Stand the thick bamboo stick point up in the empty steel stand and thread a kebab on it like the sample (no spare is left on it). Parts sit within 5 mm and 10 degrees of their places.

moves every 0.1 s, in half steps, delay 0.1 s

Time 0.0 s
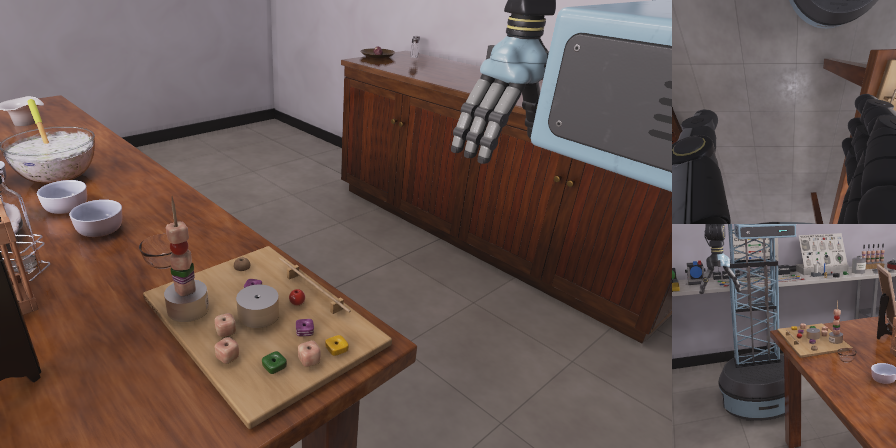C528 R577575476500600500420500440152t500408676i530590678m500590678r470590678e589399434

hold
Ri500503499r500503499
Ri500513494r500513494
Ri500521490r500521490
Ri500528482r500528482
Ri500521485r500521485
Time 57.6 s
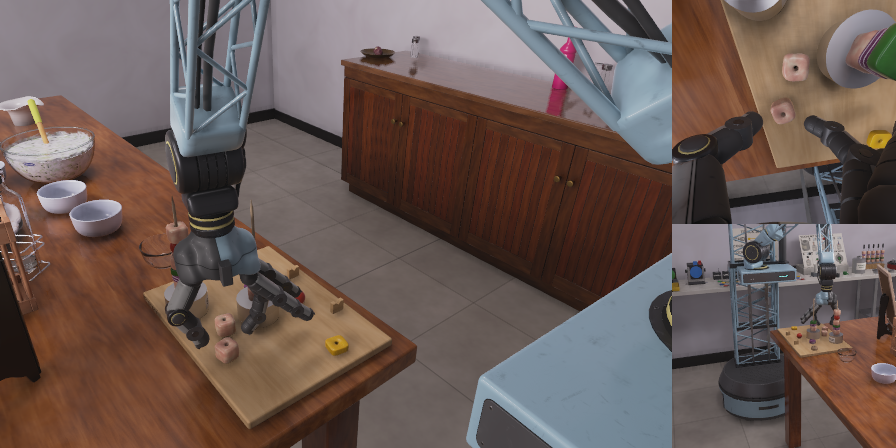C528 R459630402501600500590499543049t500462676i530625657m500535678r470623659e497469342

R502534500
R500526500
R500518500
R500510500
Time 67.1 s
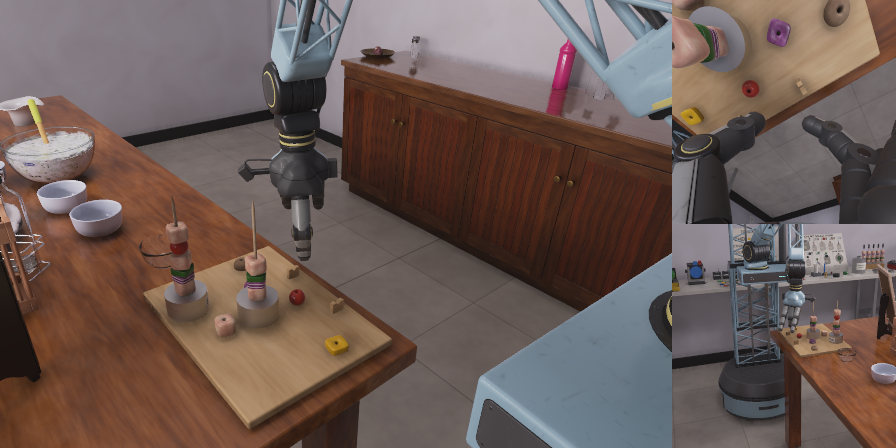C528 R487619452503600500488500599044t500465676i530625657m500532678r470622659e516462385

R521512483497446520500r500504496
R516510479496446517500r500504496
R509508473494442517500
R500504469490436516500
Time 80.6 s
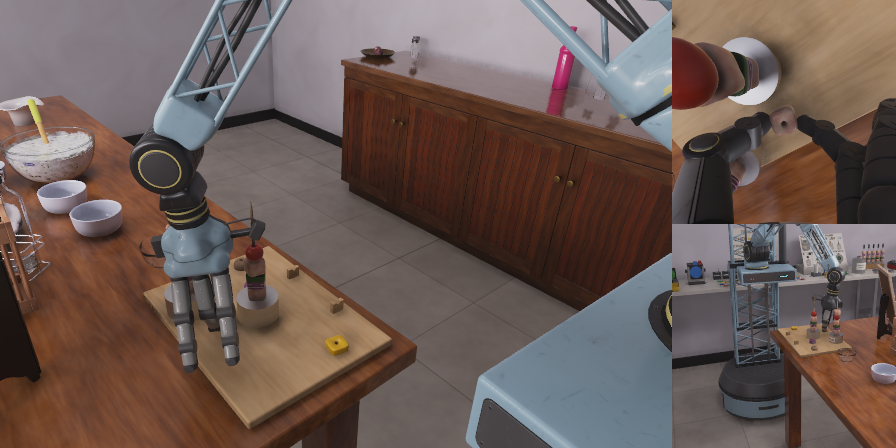C528 R454629416514599508509507401028t500473676i530610669m500525679r470613667e516471398

R506368501502496500500
R508366518498496500500r500498501
R509368531497498497500r500501499
R511368538
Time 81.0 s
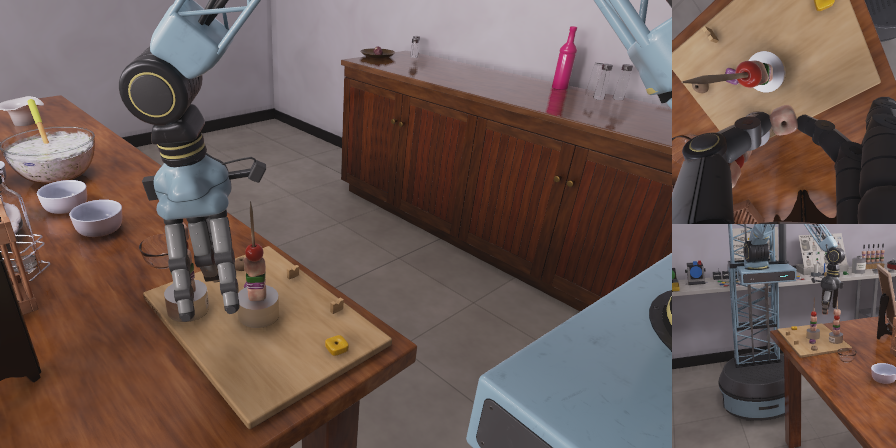C528 R455603416512599510512509401028t500474676i530606672m500525679r470609670e529456392

R518378535497500495500t500506499r500499500
R524396535
R528428534r500496502
R526458527r500495503
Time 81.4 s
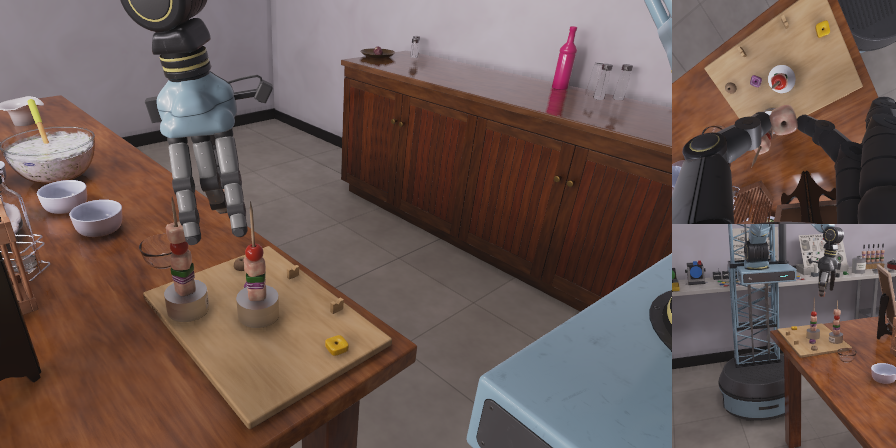C528 R459579423514599509513507401028t500473676i530606672m500525679r470607670e541447389

R518480517
Rr500495502
hold
R500500500
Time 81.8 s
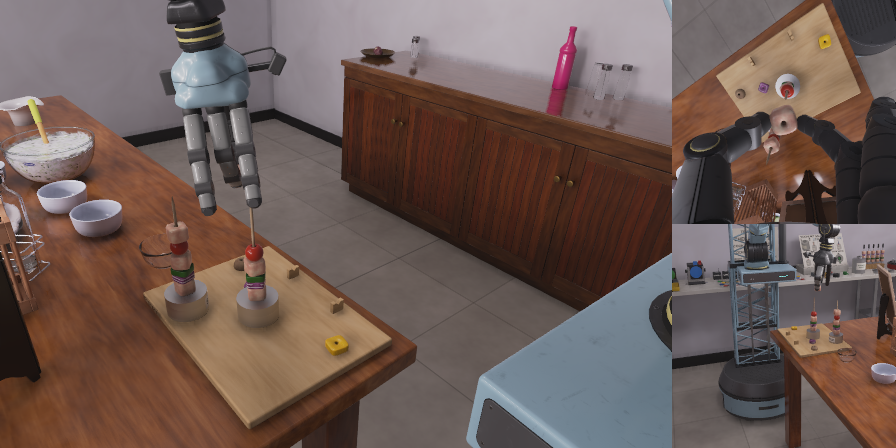C528 R463573427514599508512507401028t500473676i530606672m500524679r470602673e546445388

hold
R504502501
R512508501
R518512502
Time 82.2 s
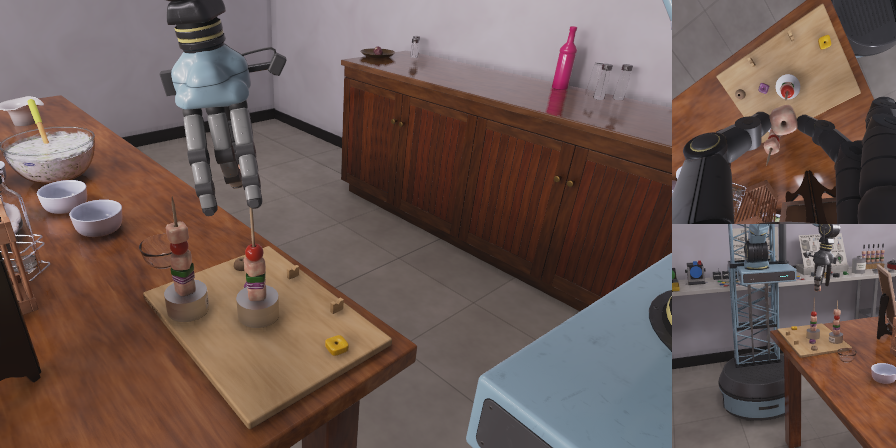C528 R463573427514599509512507401028t500473676i530606672m500524679r470600673e546445388

R522514503
R516518502
R508526500
R502530500
